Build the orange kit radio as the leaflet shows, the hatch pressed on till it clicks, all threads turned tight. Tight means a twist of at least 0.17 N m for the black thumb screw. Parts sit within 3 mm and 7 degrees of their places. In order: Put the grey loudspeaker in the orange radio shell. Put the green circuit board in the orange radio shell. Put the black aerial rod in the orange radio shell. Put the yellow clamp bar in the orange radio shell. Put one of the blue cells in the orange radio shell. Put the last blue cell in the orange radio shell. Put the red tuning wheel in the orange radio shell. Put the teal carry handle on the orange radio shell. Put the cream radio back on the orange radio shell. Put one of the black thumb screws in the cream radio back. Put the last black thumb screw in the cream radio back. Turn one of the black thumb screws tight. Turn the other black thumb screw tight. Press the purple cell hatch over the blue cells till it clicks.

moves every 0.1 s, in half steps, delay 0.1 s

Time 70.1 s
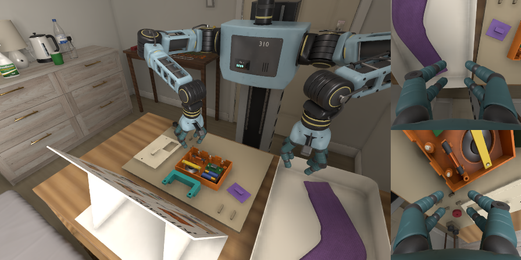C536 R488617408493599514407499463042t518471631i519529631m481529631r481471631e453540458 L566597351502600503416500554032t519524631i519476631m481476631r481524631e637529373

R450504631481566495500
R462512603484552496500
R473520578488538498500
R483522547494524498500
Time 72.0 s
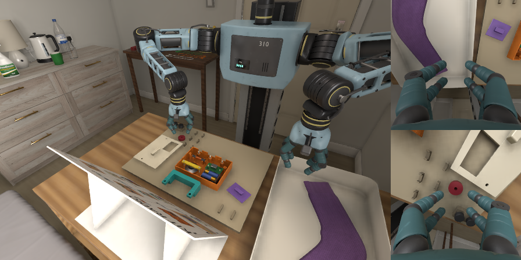C536 R478622431500600502400500504042t518471631i519529631m481529631r481471631e441543493 L566597351502600503416500554032t519524631i519476631m481476631r481524631e637529373

R502512501499500502500
R502524501
R502532501
R502532501
R502528501e499502491
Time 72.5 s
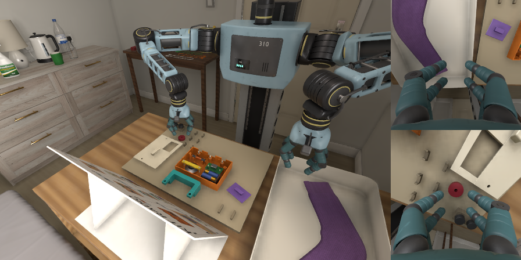C536 R478625431500600502400500504042t518471631i519529631m481529631r481471631e442544492 L566597351502600503416500554032t519524631i519476631m481476631r481524631e637529373

R501524503
hold
R499508502
hold
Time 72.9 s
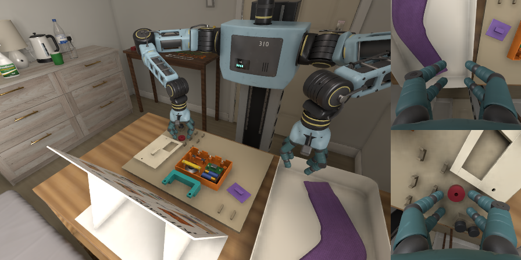C536 R478629431500600502400500504042t518471631i519529631m481529631r481471631e442545490 L566597351502600503416500554032t519524631i519476631m481476631r481524631e637528373

hold
hold
Rt500505500i500495500m500495500r500505500
hold
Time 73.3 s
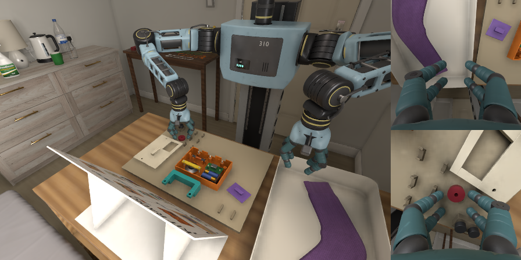C536 R478629431500600502400500504042t518471631i519529631m481529631r481471631e442545490 L566597351502600503416500554032t519524631i519476631m481476631r481524631e637528373

Ri500495500m500495500r500505500
Rt500506500i500494500m500495500r500505500
R499502502i500495500m500495500r500505500
Rt500506499i500495500r500505500
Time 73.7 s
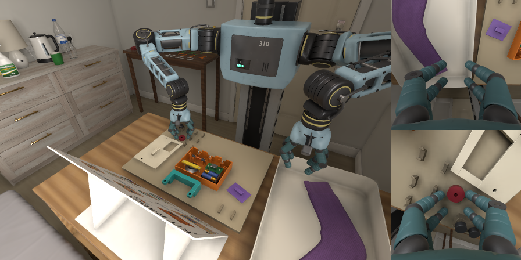C536 R479629431500600502400500504034t518473632i519523631m481523631r481477631e442545490 L566597351502600503416500554032t519524631i519476631m481476631r481524631e637528373

Rt500507499m500497500r500503500
hold
Rt500504499i500494498m500495498r500505498
R499500502t500510497i500484494m500485495r500515495
R499486502t500516494i500475489m500477490r500523490
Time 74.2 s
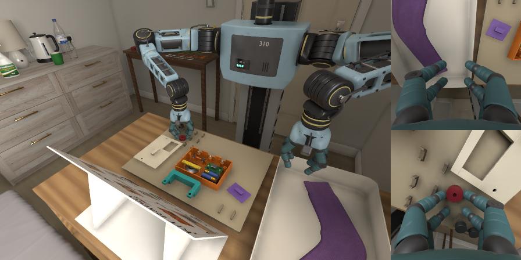C536 R479629431500600501400500504028t518476631i519520631m481518631r481481631e442545490 L566597351502600503416500554032t519524631i519476631m481476631r481524631e637528373

R500468500t500518493i500474488m500479490r500521490
R507446494500504500500t500518494i500473488m500486493r500514493
R517436483500508500500m500489494r500512494
R537446458500518500500
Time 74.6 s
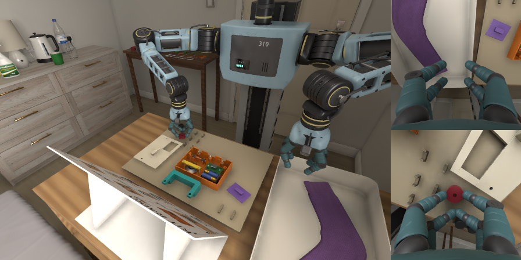C536 R479625430500600502400500504025t518478630i519519631m481506626r481494626e442544491 L566597351502600503416500554032t519524631i519476631m481476631r481524631e637529373

R558466434500526500500i500474489m500489495r500511495
R579484408500536500500e530488373
R596494391498544499500t500516495i500475489m500490495r500510495
R606498381498550499500t500515495m500491495r500509495
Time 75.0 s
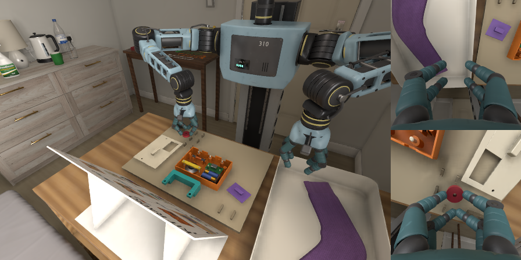C536 R486619421500600502401499516025t518478630i519519631m481506627r481494627e443541480 L566597351502600502416500554032t519524631i519476631m481476631r481524631e637528373

R608498380498550499500t500514496i500477490m500492496r500508496
R599498389498546499500t500513496i500478491m500493496r500507496
R585500408498538499500m500494497r500507497
R561500433496528499500r500506497
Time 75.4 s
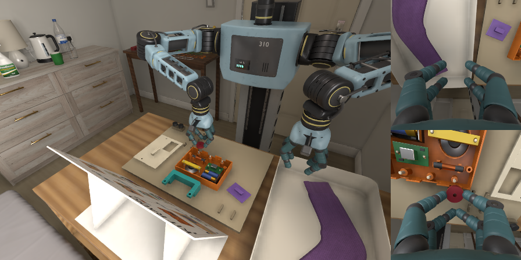C536 R502618403500600502409499542025t518478630i519519631m481506627r481494627e454542457 L566597351502600502416500554032t519524631i519476631m481476631r481524631e637529373

R539500459496518499500t500513497i500479492
R518502479
R507504492
Rt500512497m500495498r500505498
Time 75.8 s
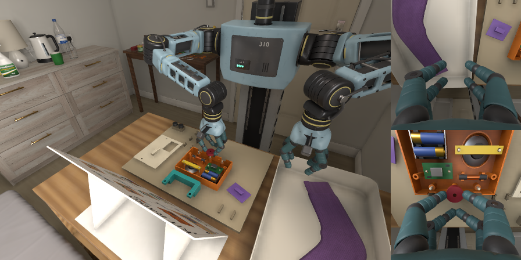C536 R510619394501600502415500553026t518477631i519519631m481506627r481494627e461543448 L566597351502600503416500554032t519524631i519476631m481476631r481524631e637529373

Rt500510497i500482494m500497499r500503499
R499502502t500509498i500484495m500499500r500501500
Rt500508498i500486495m500501500r500499500
Rt500507498i500488496m500502500r500498500
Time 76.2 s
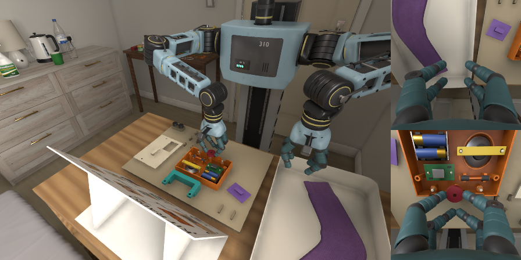C536 R510619393501600501415500553026t518477631i519519631m481507627r481493627e461544448 L566597351502600503416500554032t519524631i519476631m481476631r481524631e637529373

Rt500506499i500489497m500503501r500497501
Ri500490497
Rt500509498i500485495m500498500r500502500
Rm500497499r500503499
Ri500486495m500498499
R499498504t500507498i500488496m500501500r500499500
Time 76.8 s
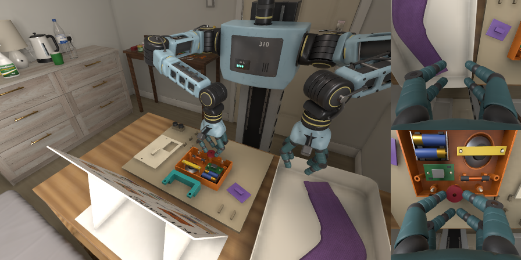C536 R510619393501600501415500553026t518477631i519519631m481508628r481493628e461544448 L566597351502600503416500554032t519524631i519476631m481476631r481524631e637529373

Rt500505498i500491497m500504501r500496501
Rt500505499i500492498m500505502r500495502
Ri500491497m500503501r500497501
Rt500509498i500486495m500497499r500504499
Rt500513496i500480492m500490496r500510495
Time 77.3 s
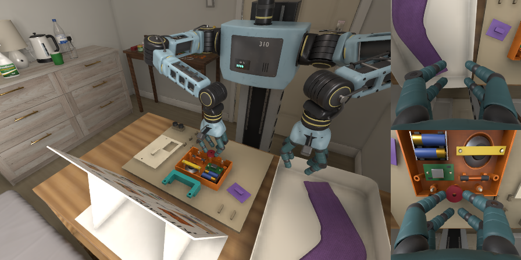C536 R510619393501600501415500553027t518476631i519519631m481511629r481489629e461544448 L566597351502600503416500554032t519524631i519476631m481476631r481524631e637529373

Ri500481493m500491496r500509496
Rt500511497i500483494m500496498r500504498
R499500504t501509498i500486495m500499500r500500501
R497502503t501508498m500501501r500499501
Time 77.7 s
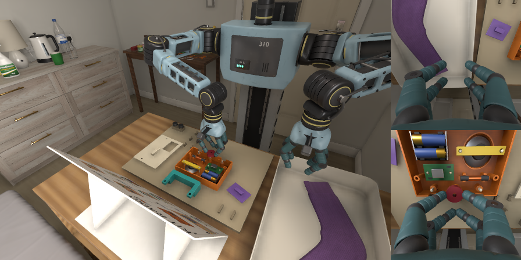C536 R510619393501600501415500553026t518477631i519519631m481507627r481494627e461544448 L566597351502600503416500554032t519524631i519476631m481476631r481524631e637529373

R496504505i500487496
R496508505t500507498i500488496m500502500r500499500
R496510505t500506498i500489496m500502500r500498500
R497512503i500490497m500503501r500497501
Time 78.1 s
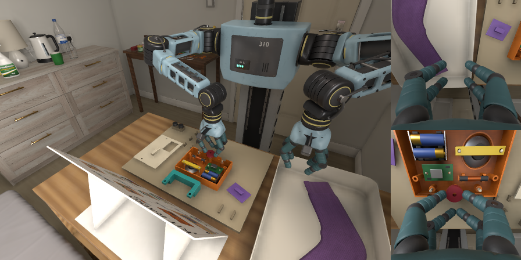C536 R510620394501600501415500553026t519477631i519519631m481508628r481493628e460544449 L566597351502600503416500554032t519524631i519476631m481476631r481524631e637529373

R499514504t500507498i500488496m500500501r500499500
R499514502t500511497i500483494m500494498r500505498
R499514502t500516495i500477490m500487494r500512494
R499512502m500489494
